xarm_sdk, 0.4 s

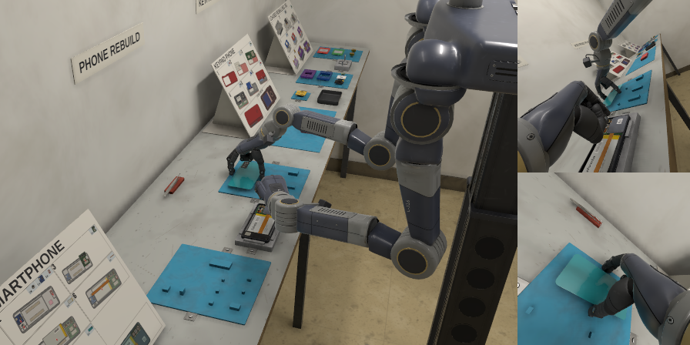R 551 -258 19, 1 0 -100, 100 0 1, 84, tips 15 -3 125, 23 96 126, 7 96 125, -10 40 66, -21 39 59. L 415 -64 66, 29 -54 -79, -37 70 -61, 0, tips 21 -44 80, 18 -48 124, 6 -43 74, -10 -40 66, -22 -39 60. Base. Camera 120 1131 849, 24 -84 -49, -96 -28 2
right.set_servo_cartesian([550.6, -258.2, 18.9, 179.4, -0.2, 90.2])
right.set_gripper_position(742)
right.move_thumb(14.9, -2.7, 124.7)
right.move_index(23.5, 96.0, 125.7)
right.move_middle(6.6, 96.3, 125.2)
right.move_ring(-9.8, 39.9, 65.6)
right.move_little(-21.5, 39.1, 59.4)
left.set_servo_cartesian([415.0, -64.4, 65.6, -142.2, 0.0, -151.8])
left.set_gripper_position(0)
left.move_thumb(21.4, -44.0, 80.2)
left.move_index(17.6, -47.5, 124.5)
left.move_middle(5.9, -43.4, 74.4)
left.move_ring(-10.0, -40.0, 65.9)
left.move_little(-22.5, -38.5, 59.6)
base.move(0.0, 0.0, 0.0)

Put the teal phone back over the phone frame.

right.set_servo_cartesian([550.4, -258.1, 18.8, 179.4, -0.1, 90.2])
right.set_gripper_position(648)
right.move_thumb(14.9, 2.4, 124.7)
right.move_index(23.5, 89.8, 125.7)
right.move_middle(6.5, 89.4, 125.2)
right.move_ring(-9.9, 40.0, 65.2)
right.move_little(-21.0, 39.2, 59.1)
left.set_servo_cartesian([415.0, -64.4, 65.5, -142.2, 0.0, -151.8])
left.move_thumb(21.3, -44.6, 80.9)
left.move_index(16.9, -47.2, 124.1)
left.move_middle(5.9, -43.1, 74.4)
left.move_ring(-10.1, -40.1, 66.6)
left.move_little(-22.5, -38.5, 59.5)
base.move(-0.1, 0.1, 0.0)
